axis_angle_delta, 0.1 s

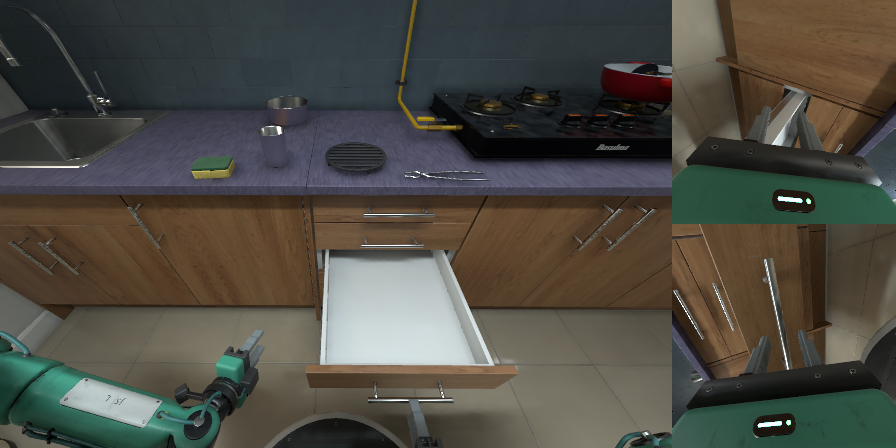R 248 -175 476, 94 0 -35, -35 -1 -94, 42. L 377 193 541, 89 -21 -40, 40 -5 91, 40. Base. Head 0 42. Camera 136 0 1155, 74 0 -67, 0 -100 0

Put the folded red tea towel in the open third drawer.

right position: -1.0 0.0 0.4; rotation: 0.13 -0.97 0.21 0.2
left position: 0.0 0.0 0.0; rotation: 0.37 0.35 0.86 0.1
base: 0.0 0.0 0.0
